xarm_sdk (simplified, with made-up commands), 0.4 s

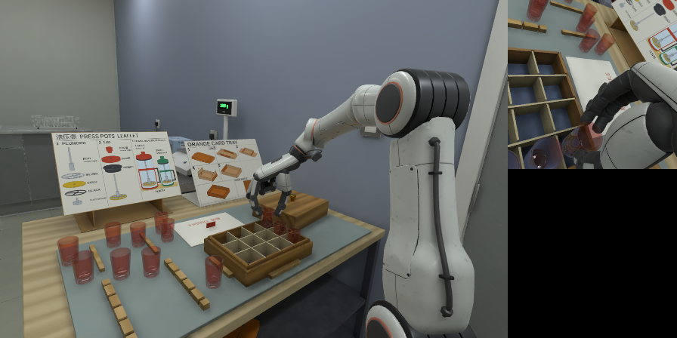R 551 -181 958, -1 0 -100, 72 69 0, 36, tips 21 37 177, 34 95 178, 9 94 178, -14 61 79, -31 59 73. Base. Camera 4 405 1278, 71 -66 -23, -67 -74 6
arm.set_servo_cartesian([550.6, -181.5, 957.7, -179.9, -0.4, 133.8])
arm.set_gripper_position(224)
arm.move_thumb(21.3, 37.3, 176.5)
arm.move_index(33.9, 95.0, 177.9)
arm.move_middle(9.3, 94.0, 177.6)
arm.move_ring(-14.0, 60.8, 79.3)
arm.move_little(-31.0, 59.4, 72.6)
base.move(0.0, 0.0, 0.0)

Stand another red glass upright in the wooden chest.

arm.set_servo_cartesian([551.0, -182.0, 934.8, -180.0, -0.2, 133.8])
arm.set_gripper_position(129)
arm.move_thumb(21.2, 48.7, 174.3)
arm.move_index(33.3, 90.6, 177.0)
arm.move_middle(9.1, 87.4, 175.1)
arm.move_ring(-14.4, 60.6, 79.4)
arm.move_little(-30.4, 59.4, 72.7)
base.move(0.0, -0.2, 0.0)
